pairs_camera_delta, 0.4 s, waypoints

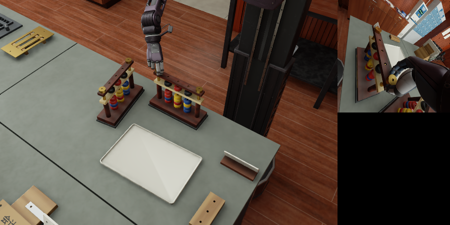R -41 -179 1315, 0 65 76, 16 75 -65, 28, tips 13 19 104, 20 60 105, 6 60 105, -8 34 51, -18 34 46. Base. Camera 1061, -1 -66 -75

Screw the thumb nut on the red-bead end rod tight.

position x=-2 y=+0 z=-2 rotation rx=-0.8 ry=-25.1 rz=-29.4 grip=-6 thumb thumb_x=+0 thumb_y=+5 thumb_z=-1 index index_x=+0 index_y=-4 index_z=+0 middle middle_x=-1 middle_y=-3 middle_z=-1 ring ring_x=+0 ring_y=-1 ring_z=+4 little little_x=+1 little_y=-1 little_z=+4 | base forward=+0 left=+0 turn_left=-0.1
